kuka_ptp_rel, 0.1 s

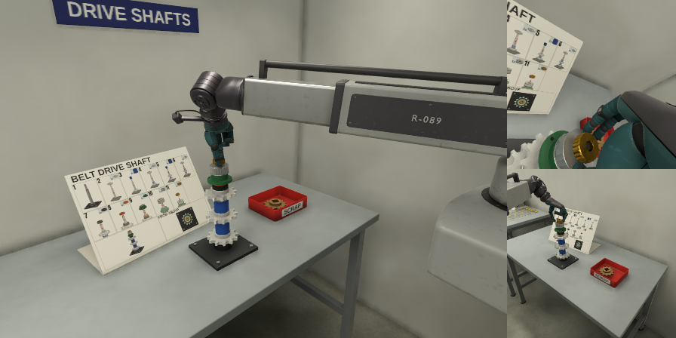R joints -35 94 167 -37 -83 61, 670 313 304, -5 -12 -99, 89 -46 1, 39, tips 15 21 122, 24 75 123, 6 75 123, -8 30 72, -18 31 62. Torso joints 693. Base. Camera -82 680 560, 79 -51 -33, -55 -84 -1

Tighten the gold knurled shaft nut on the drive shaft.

PTP_REL {A1 1.64, A2 0.23, A3 -15.5, A4 5.51, A5 6.20, A6 -12.22}
GRIP(39.3)
SET_thumb({thumb_x -0.1, thumb_y -0.9, thumb_z 0.0})
SET_ring({ring_x -0.2, ring_y 1.0, ring_z 1.7})
